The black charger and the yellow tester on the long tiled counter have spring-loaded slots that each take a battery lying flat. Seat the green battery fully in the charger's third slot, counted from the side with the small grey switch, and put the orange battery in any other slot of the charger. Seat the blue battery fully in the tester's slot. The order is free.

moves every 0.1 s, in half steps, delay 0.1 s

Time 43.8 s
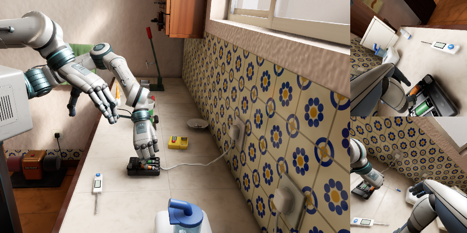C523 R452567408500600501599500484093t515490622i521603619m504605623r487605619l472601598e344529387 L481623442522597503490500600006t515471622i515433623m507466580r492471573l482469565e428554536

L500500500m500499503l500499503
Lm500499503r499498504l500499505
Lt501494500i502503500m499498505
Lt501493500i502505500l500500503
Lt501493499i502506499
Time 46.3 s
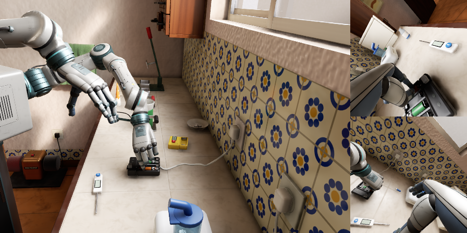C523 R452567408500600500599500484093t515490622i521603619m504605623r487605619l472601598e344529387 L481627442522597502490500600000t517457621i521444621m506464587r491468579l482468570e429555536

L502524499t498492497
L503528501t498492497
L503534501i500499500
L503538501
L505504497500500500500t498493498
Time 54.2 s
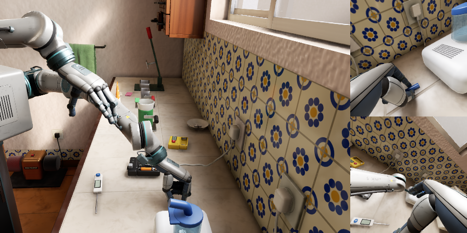C523 R452568408500600501599500484093t515490622i521603619m504605623r487605619l472601598e344529387 L508632403501596473400500496000t515459622i515436622m506464584r491470574l483469565e420569474

Lm500502496r500501496l501500496
Lm500502496r500501496l501501496
hold
L500488504m500501496r500501496l500500497
L501464511
L505444531m501501496r500500496l500499498
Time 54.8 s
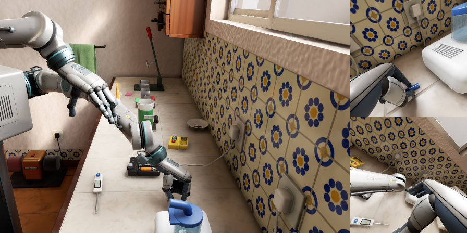C523 R452568408500600501599500484093t515490622i521603619m504605623r487605619l472601598e344529387 L508630403501596473400500496000t515459622i515436622m506465580r491471569l483470559e420566475

L505438558m501501496r500500496
L505446580500504500500
L507460593m500501496r500500496
L507470599503504501500
L507480599503506501500m500501496
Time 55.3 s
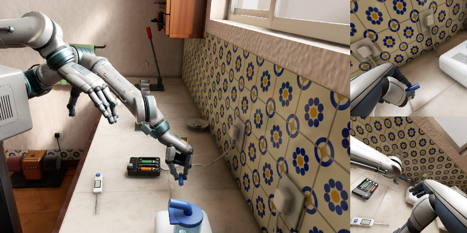C523 R452568408500600501599500484093t515490622i521603619m504605623r487605619l472601598e344529387 L510617423501596473400500498000t515459622i515436622m507466575r492471565l483469556e420544491

L509486598e505462580
L509490603502504499500m500501496
L509492603503506501500
L509496603503506501500
L508498601502506499500
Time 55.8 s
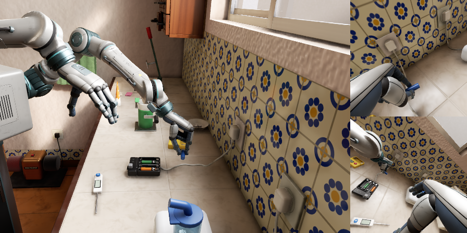C523 R452568408500600501599500484093t515490622i521603619m504605623r487605619l472601598e344529387 L512614450499597474400500503000t515459622i515436622m507467571r492471564l483469556e420536512

L508502601
L509504603503504501500
L509508603503504501500
L509516603503504501500e498524584
L509524598
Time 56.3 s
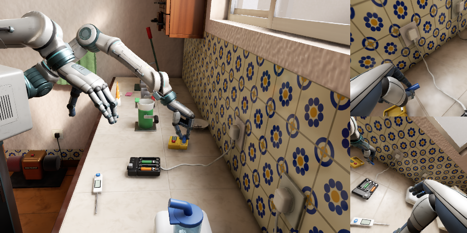C523 R452568408500600501599500484093t515490622i521603619m504605623r487605619l472601598e344529387 L514615478498597476400500507000t515459622i515436622m507467571r492471564l483469556e419538534

L509530580500502500500
L504536552
L502528526
L502512508
L501502502
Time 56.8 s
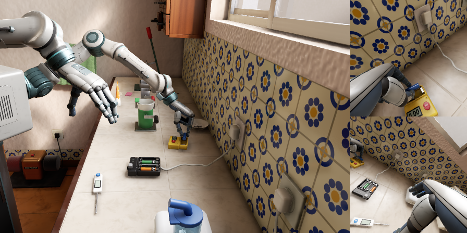C523 R452568408500600501599500484093t515490622i521603619m504605623r487605619l472601598e344529387 L515623494498597476400500509000t515459622i515436622m507467570r492471564l483469556e419543543

hold
hold
L497502499
L496506500502500499500
L496508500
L496510500
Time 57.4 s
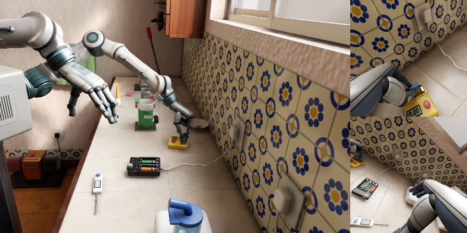C523 R452568408500600501599500484093t515490622i521603619m504605623r487605619l472601598e344529387 L514624494498597477400500509000t515459622i515436622m507467570r492471564l483469556e419542543

L497510499
L500506500
hold
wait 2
L500502500t502487495
L500506500
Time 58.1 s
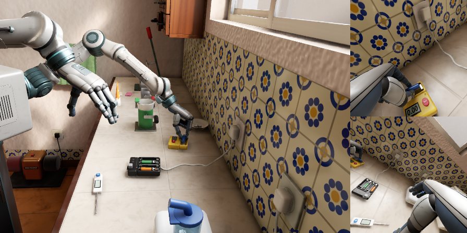C523 R452568408500600501599500484093t515490622i521603619m504605623r487605619l472601598e344529387 L514625494498597477400500509000t515459622i515436622m507467570r492471564l483469556e420543542

L500506500
L500504500
L500504500
L500504500
L500504500
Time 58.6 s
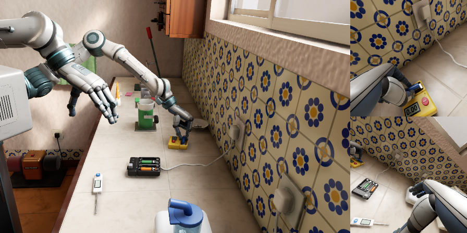C523 R452568408500600501599500484093t515490622i521603619m504605623r487605619l472601598e344529387 L514627494498597477400500509000t515459622i515436622m507467570r492471564l483469556e420543542

L500504500
L500500500
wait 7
L500502500
L500506500
L500510500
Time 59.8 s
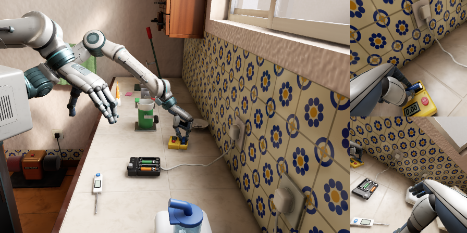C523 R452567408500600501599500484093t515490622i521603619m504605623r487605619l472601598e344529387 L514627494498597477400500509000t515459622i515436623m507467570r492471564l483469556e420543542

L500514500
L500516500
L501520502t502489496i502512498
L503502501
hold
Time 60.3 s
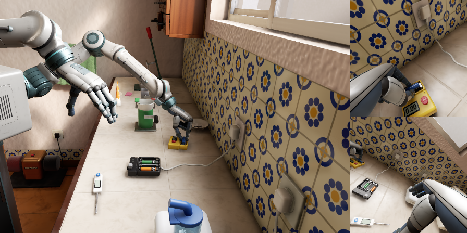C523 R451567408500600501599500484093t515490622i521603619m504605623r487605619l472601598e344529387 L514627494498597477400500509000t516458622i516435623m507467570r492471564l483469556e420543542

L502504499
hold
hold
hold
hold
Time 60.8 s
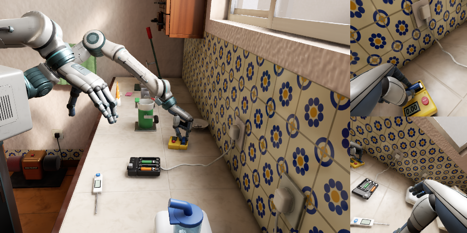C523 R452567408500600501599500484093t515490622i521603619m504605623r487605619l472601598e344529387 L514627494498597477400500509000t516459622i516436623m507467570r492471564l483469556e420543542

L498502501t500492497i500508499r500500499
Lt500498499i500502499l500500501
Lt500501500i500499500r499500500l500500499
Lt500503500i500497500r500500499l501500500
Lt500507500i500495500m500500501r500500501l500500501
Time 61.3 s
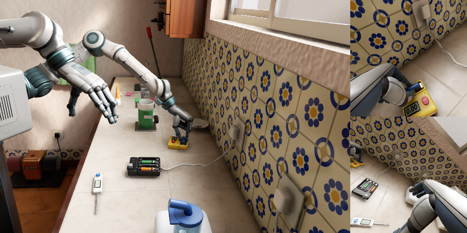C523 R452567408500600501599500484093t515490622i521603619m504605623r487605619l472601598e344529387 L514627494498597477400500509000t517460622i515434623m507467570r492471564l483469556e420543542

Lt499514500i500492500m500498505r500499507l500500506
L501500502t499516500i500496500m500499510r500499506l500500510
L500498500t498515500i500502500m499498512l500500506
L500490500t498510500r500499503l500499507
L502482499t499503500m500498504r500499503l500499506
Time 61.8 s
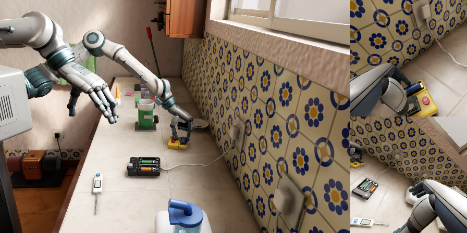C523 R452568408500600501599500484093t515490622i521603619m504605623r487605619l472601598e344529387 L514626494498597477400500509015t515478622i516431623m506465582r492470572l482469564e420543542

L505480502t500496500m500499503r500499503l500499506
L507484505t500494500m500499503r499499503
L507490505r499499503
Ll500499502
Lm500500501
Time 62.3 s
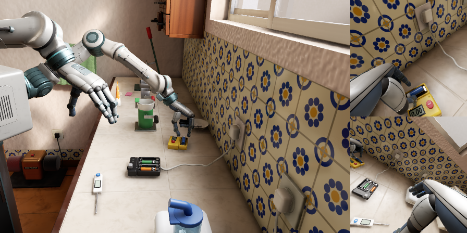C523 R452568408500600501599500484093t515490622i521603619m504605623r487605619l472601598e344529387 L515623495498597477400500509010t515473622i516432623m506464586r491469578l482468570e419543543

hold
L499500498503500501500
L500500496511500499500
L500498491519500497500
L498498487526500498500
L498498487530500498500
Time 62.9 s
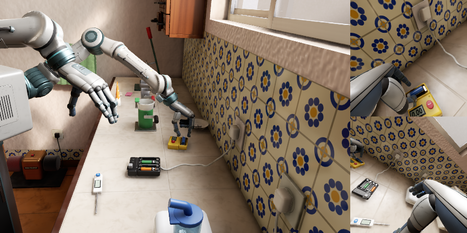C523 R452568408500600500599500484093t515490622i521603619m504605623r487605619l472601598e344529387 L515623494499599484400500509010t515473622i516432623m506464587r491468578l482468570e419540538

L499500489528500497500
L498500492521500498500
hold
L499500498504500500500
L500500500
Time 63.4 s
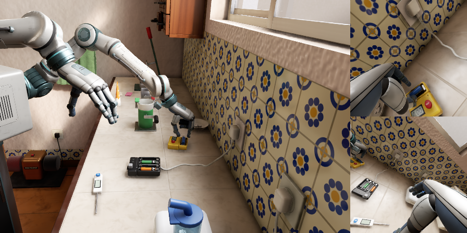C523 R452568408500600501599500484093t515490622i521603619m504605623r487605619l472601598e344529387 L515622493500600505400500509010t515473622i516432623m506464587r491468578l482468570e419535524

hold
L501500502t500496501i500503500
L500498513498498501500
L499496525497498499500t500495500i500503500
L499498534t500494499i500504499
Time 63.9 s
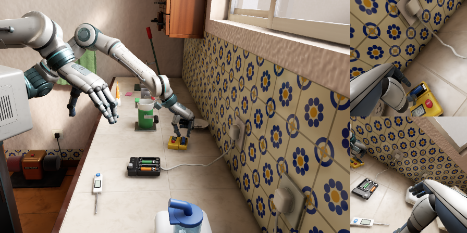C523 R452568408500600501599500484093t515490622i521603619m504605623r487605619l472601598e344529387 L515622494500600505400500508006t515470622i516435623m506464587r491468578l482468570e418534525

L498500537t500494499i500505499
L498502532t500496500i500502500e497502529
L499504525t500497500i500498500
L500510518t500497500i500498500
L500516509t500496500i501504499
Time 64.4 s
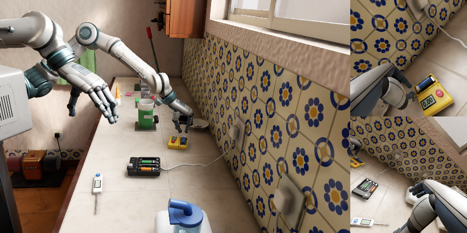C523 R452568408500600501599500484093t515490622i521603619m504605623r487605619l472601598e344529387 L515622503501600505400500508000t515463622i516437622m506464587r491468578l482468570e418535531

L499518503t500496500i500501500
L499516498t500496500i499497501
L500510496t500496500i499497501
L499504494t500495500i501503500
L499500494i501504499
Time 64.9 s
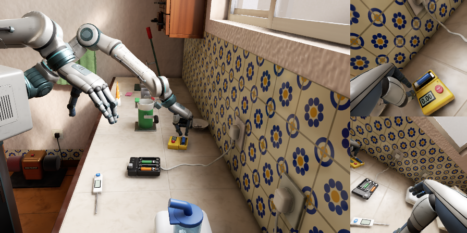C523 R452568408500600501599500484093t515490622i521603619m504605623r487605619l472601598e344529387 L514626503501600505400500508000t515460623i516436622m506463587r491468578l482468570e418536530

L500500496i501505499
L500500496i500505499
L500500496
hold
Li500504499
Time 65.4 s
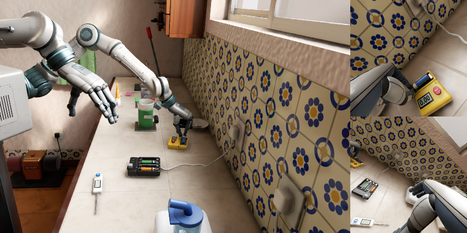C523 R452568408500600501599500484093t515490622i521603619m504605623r487605619l472601598e344529387 L514626502501600505400500508000t516460624i517444621m506463587r491468578l482468570e419535529

Lt499494497i500502499m500501499
Lt500491497i501504499m500502496r500501496l501501498
Li501503499l501501496
Lm500502496r500501496l502501496
Li500503499m500502496r500501496l501500497
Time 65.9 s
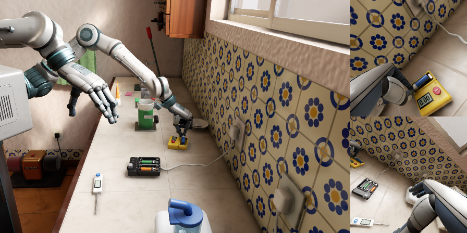C523 R452568408500600501599500484093t515490622i521603619m504605623r487605619l472601598e344529387 L514626502501600505400500508000t516458623i517446620m506463586r491469576l482469567e419535529

Lm500502496r500501496l501500498
L499500498m501502496r500501496l501500498
Lm501502496
L501500497r500500497
Lm500502497
Lm500502497
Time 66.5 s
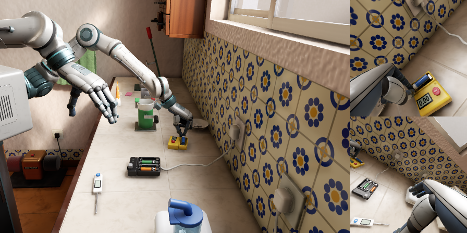C523 R452568408500600501599500484093t515490622i521603619m504605623r487605619l472601598e344529387 L514626501501600505400500508000t516458623i517446620m506464582r492470571l483469563e419535528

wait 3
Lm500502498
L500498500
L500492504
L500484504503500501500
L500480500m501502498
L502480486
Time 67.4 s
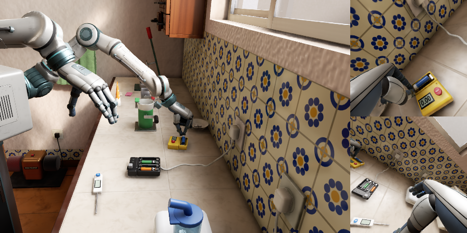C523 R452568408500600500599500484093t515490622i521603619m504605623r487605619l472601598e344529387 L514624502500600506400500508000t516458623i517446620m506465581r492470571l483469563e418535529

L502488472m500502497
L501498466
L502504468
L502504477
hold
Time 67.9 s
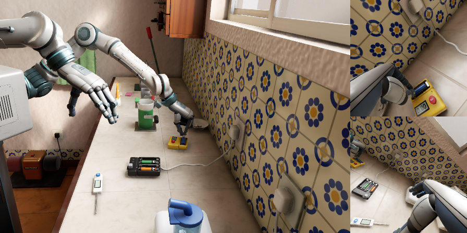C523 R452568408500600501599500484093t515490622i521603619m504605623r487605619l472601598e344529387 L515622495500600506400500508000t516458623i517446620m506465580r492470571l483469563e418534525

hold
hold
L500502500m501501498
L500502500t499499498i501502499
hold
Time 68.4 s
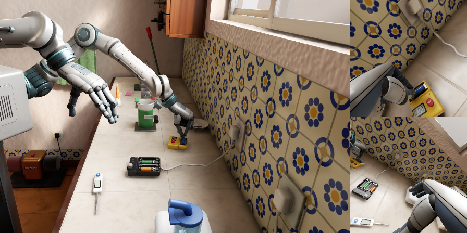C523 R452568408500600501599500484093t515490622i521603619m504605623r487605619l472601598e344529387 L515622494500600506400500508000t516458623i517446620m506465580r492470571l483469563e419535524

Li501503499
Lt499497498i501505498
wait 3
Li501503499
hold
hold
Li501503499
L500502500
L500504500
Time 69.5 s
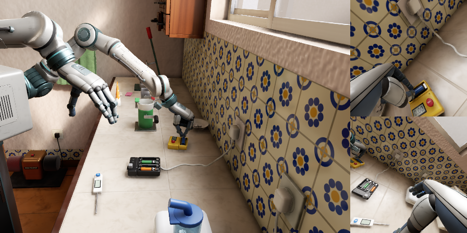C523 R452568408500600501599500484093t515490622i521603619m504605623r487605619l472601598e344529387 L515623494500600506400500508000t516459621i519448620m507466579r492470571l483469563e419535524

L500504500
L500504500
L500506500
L500506500
L500504500
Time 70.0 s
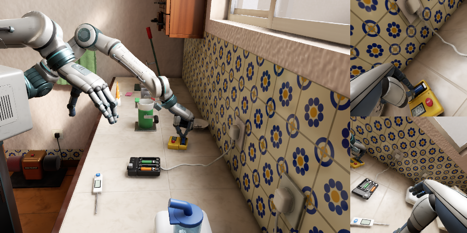C523 R452568408500600501599500484093t515490622i521603619m504605623r487605619l472601598e344529387 L515624494500600506400500508000t516459621i520448620m507466579r492470571l483469563e419535523

L500504500
L500504500
L500504500
L500504500
L500504500
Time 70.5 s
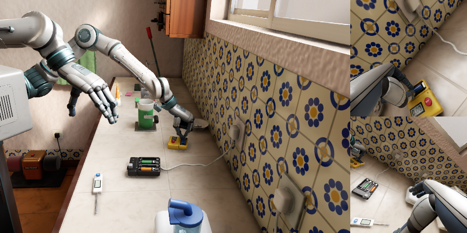C523 R452568408500600501599500484093t515490622i521603619m504605623r487605619l472601598e344529387 L515625494500600506400500508000t516459621i520448620m507466579r492470571l483469563e419535523

L500506500
L500508500t500495499
L500500500t500493498
Lt501491497
Lt500492497
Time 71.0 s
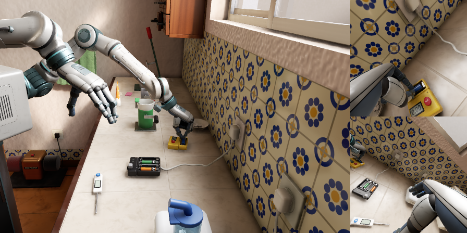C523 R452568408500600501599500484093t515490622i521603619m504605623r487605619l472601598e344529387 L515625494500600506400500508000t516458621i520448620m507466579r492470571l483469563e419535523

Lt500496498
hold
Lt499497499
Lt499513501i497489503m500499507r500499507l500498508
L501494502498500501500i497485503
L502490504497502499500t499512501i497487503r500499504
L501486506t500505500i498494501m499498503r500500501
L500488509500500500500i498499500l500500501
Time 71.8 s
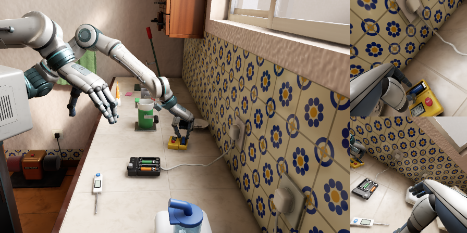C523 R452568408500600501599500484093t515490622i521603619m504605623r487605619l472601598e344529387 L515624494501600505400500509007t515471622i517434623m507465585r492469578l482468570e419535525

L500494509
L501498506
L500502504
hold
hold
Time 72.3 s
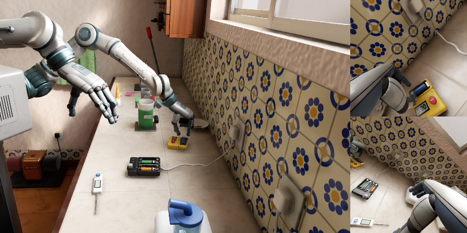C523 R452568408500600501599500484093t515490622i521603619m504605623r487605619l472601598e344529387 L515623496500600505400500509009t515472622i515433623m506463587r492469578l482468571e418535526

L500502500
L497506499500496500500
L496512497500494500500
L498514496
L499514498
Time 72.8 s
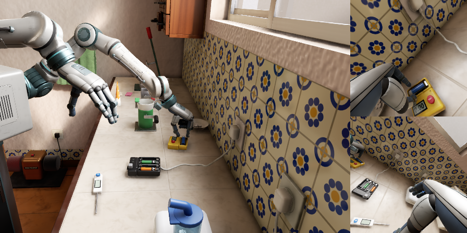C523 R452568408500600501599500484093t515490622i521603619m504605623r487605619l472601598e344529387 L514625496500600505400500506009t515472622i515433623m506463587r492469578l482468571e419534523

L500512500
L500508500
hold
hold
hold
Lt500495500i501506499
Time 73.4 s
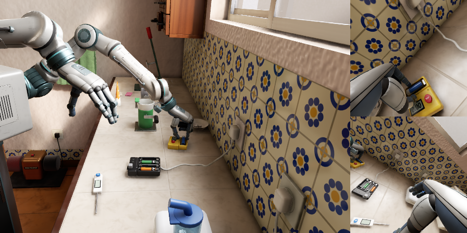C523 R452568408500600501599500484093t515490622i521603619m504605623r487605619l472601598e344529387 L514627496500600505400500506009t515472622i515433623m506463587r492469578l482468571e419535522

hold
Lt500495500i501503500
Lt500496500i499495501
Lt500496500
Lt500496500
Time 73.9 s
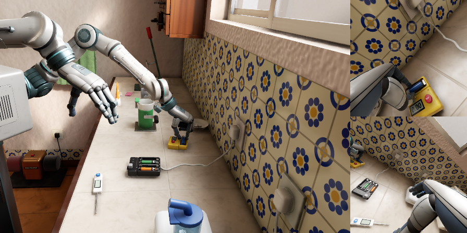C523 R452568408500600501599500484093t515490622i521603619m504605623r487605619l472601598e344529387 L514626496500600505400500506002t515465622i515434623m506463587r492469578l482468571e419535522

Lt500496500
Lt500496500
Lt500497499i501505500m500501500r500500499l501500500
Lt500493497i501510499m501502497r500501497l501500498
Lt501489495i502514497m501502496r500501496l501501496
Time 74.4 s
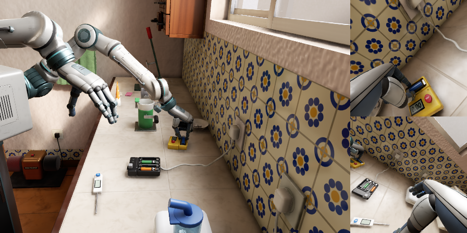C523 R452567408500600501599500484093t515490622i521603619m504605623r487605619l472601598e344529387 L514626496500600505400500506000t515461622i516436622m506464586r492469578l482468570e419535522

Lt501489495i502512497m500502496r500501496l502501496
Lt501487495i502513497m500502496r500501496l502501496
Li502512497m500502496r500501496l502500496
Lm500502496r500501496l501501496
Lm500501496r500501496l501501496
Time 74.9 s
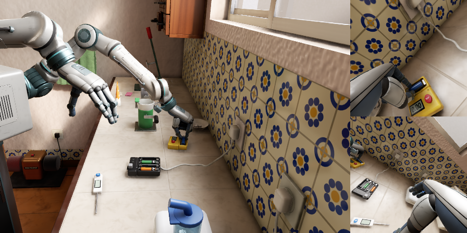C523 R452568408500600501599500484093t515490622i521603619m504605623r487605619l472601598e344529387 L514627496500600505400500506000t515461621i516438622m506466581r492471572l484469563e419535522

Lm500501496r500501496l500501496
Lm501501496r500501496
Lm501501496r500501496
L500500500m500501496r500500496l500499499
Lm500501496
Lm500501496r500500497l500499499
hold
Lm500500497r500500497
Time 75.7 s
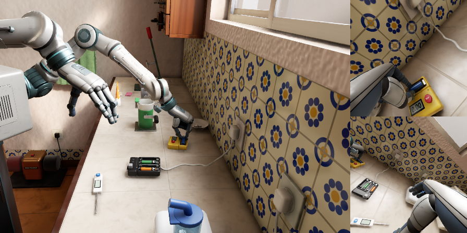C523 R452568408500600501599500484093t515490622i521603619m504605623r487605619l472601598e344529387 L514627496500600505400500506000t515461621i516438622m507468573r492472565l483469557e419535522

L501498502496498500500
L501496502491498500500
L499494503487500500500
L499494503487500500500
L499496503489500501500
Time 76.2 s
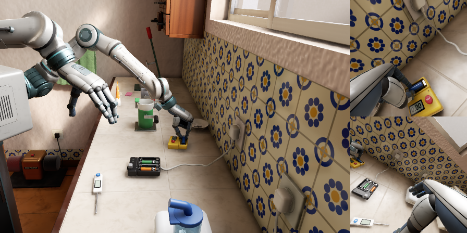C523 R452568408500600501599500484093t515490622i521603619m504605623r487605619l472601598e344529387 L514626496500600497400500505000t515461621i516438622m507468571r492472564l483469557e419535527

L501496502494500501500
hold
hold
hold
L499502498497502499500
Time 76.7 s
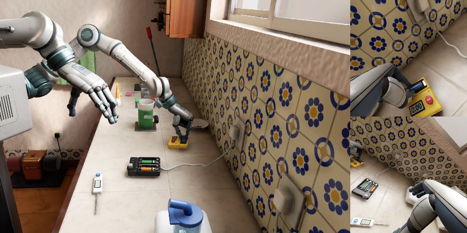C523 R452568408500600501599500484093t515490622i521603619m504605623r487605619l472601598e344529387 L515625496500600494400500505000t515461621i516438622m507468571r492472564l483469557e419536530

L499506498
L498506501
L498504501
hold
hold
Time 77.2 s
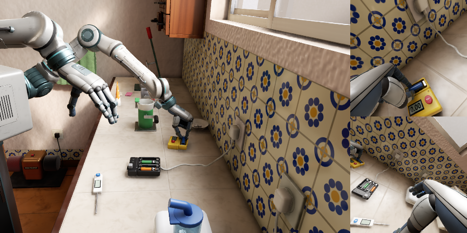C523 R452568408500600501599500484093t515490622i521603619m504605623r487605619l472601598e344529387 L514626496500600493400501506000t515460621i516437622m507468571r492472564l483469557e419536530

L500502500t502491497i501510498m500500499
L500502500501500502500t500497499i500503499r500500499
L500500500506502499500t500501500i500499500m500500501r500499500
L500502500511502495500t500501500m500500501r499500500
L499502498513502491500r500500499
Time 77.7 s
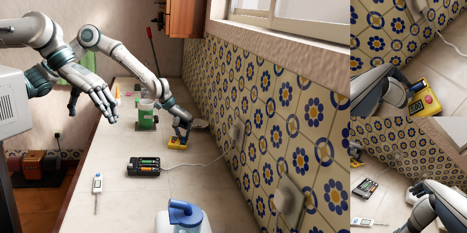C523 R452568408500600500599500484093t515490622i521603619m504605623r487605619l472601598e344529387 L514627496501600497400502507000t515462622i516436622m507468571r492472565l483469557e419535527

L499504498514502493500r500500499
hold
L500502500502500499500
Li500501500
hold
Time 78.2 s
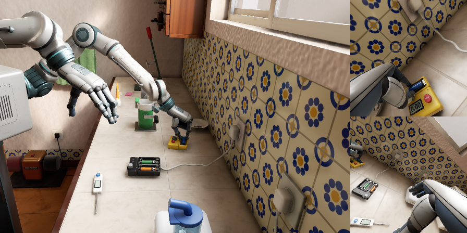C523 R452567408500600500599500484093t515490622i521603619m504605623r487605619l472601598e344529387 L514627496505600503400505508000t515462622i516435623m507468571r492472565l483469557e418533521

Lt500498499m499496515r499497513l499499514
Lt501488495i501511497m499497512r499498510l500499511
Lt503479490i503521494m500499505r499499503l500499505
Lt503477488i504524492m501501496r500501496l501500496
Lt503478489
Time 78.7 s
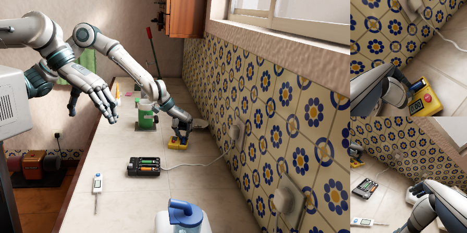C523 R452568408500600501599500484093t515490622i521603619m504605623r487605619l472601598e344529387 L514627496505600503400505508000t516459620i516437622m507466581r492470572l482469564e418534521

Lm500501496r500501496l502500496
L500502500m500501496r500501496l501500496
Lm500501496r500501496l501500496
Lm500501496r500501496l500500497
Lm500501496r500500496
Lm500501496
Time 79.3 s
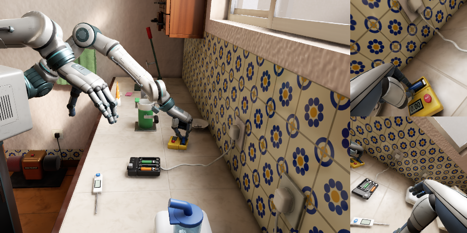C523 R452567408500600501599500484093t515490622i521603619m504605623r487605619l472601598e344529387 L514627496505600503400505508000t516459620i516437622m507467573r492472565l483469557e418533521

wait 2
Lm500500498r500499498
L500504500
hold
L501506502
hold
L500508500
L500510500
L502502499
